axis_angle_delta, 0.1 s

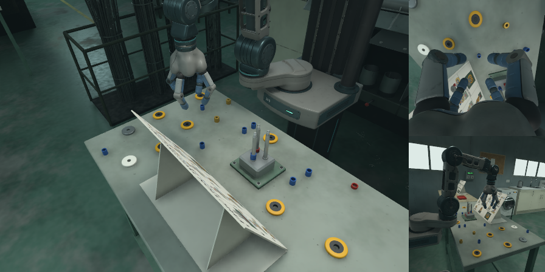R 522 -25 1045, 0 1 -100, -46 89 1, 67, tips 0 -43 157, 44 0 157, 0 43 157, -43 0 157. Base. Camera 894 598 1503, -41 -64 -65, -80 59 -6

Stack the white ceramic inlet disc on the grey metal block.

position: 4.1 -2.9 -2.3; rotation: -0.04 -0.04 -1.00 8.0; gripper: 6.7; thumb: 0.0 0.0 0.0; index: 0.0 0.0 0.0; middle: 0.0 0.0 0.0; ring: 0.0 0.0 0.0
base: 0.0 0.0 0.0
